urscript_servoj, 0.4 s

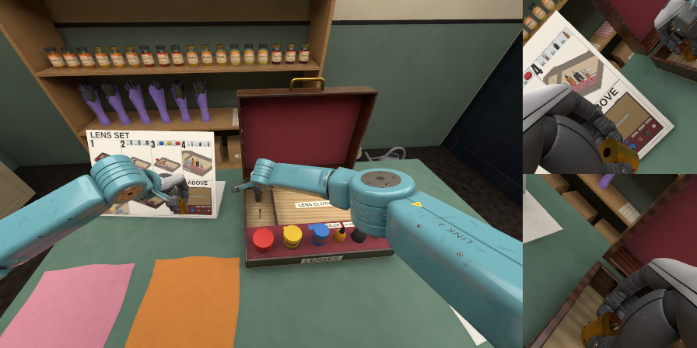R joints 76 3 -100 48 -133 49 -112, 635 -35 40, 1 0 -100, 100 0 1, 22, tips 15 27 124, 22 63 126, 4 65 125. L joints 56 45 -57 111 40 -76 46, 514 190 152, 0 0 -100, -98 18 -1, 22, tips 15 -27 124, 21 -63 125, 4 -65 125. Torso joints 372. Base. Head -5 42. Camera 130 -7 595, 74 -6 -67, -9 -100 0
servoj([1.3340, 0.0475, -1.7491, 0.8410, -2.3257, 0.8571, -1.9602]) # right
rq_move(196) # right
set_thumb([0.015, 0.027, 0.124]) # right
set_index([0.022, 0.063, 0.126]) # right
set_middle([0.004, 0.065, 0.125]) # right
servoj([0.9713, 0.7857, -0.9939, 1.9452, 0.6941, -1.3190, 0.8038]) # left
rq_move(197) # left
set_thumb([0.015, -0.027, 0.124]) # left
set_index([0.021, -0.063, 0.125]) # left
set_middle([0.004, -0.065, 0.125]) # left
set_torso([0.372])
set_base([0.000, 0.000, 0.0000])
set_head([-0.0860, 0.7336])

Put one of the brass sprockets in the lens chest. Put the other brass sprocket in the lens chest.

rq_move(180) # right
set_thumb([0.015, 0.024, 0.125]) # right
set_index([0.022, 0.067, 0.126]) # right
set_middle([0.004, 0.069, 0.125]) # right
servoj([0.9720, 0.7857, -0.9936, 1.9458, 0.6946, -1.3201, 0.8040]) # left
rq_move(235) # left
set_thumb([0.016, -0.042, 0.120]) # left
set_index([0.021, -0.052, 0.122]) # left
set_middle([0.004, -0.059, 0.123]) # left
set_head([-0.0838, 0.7333])
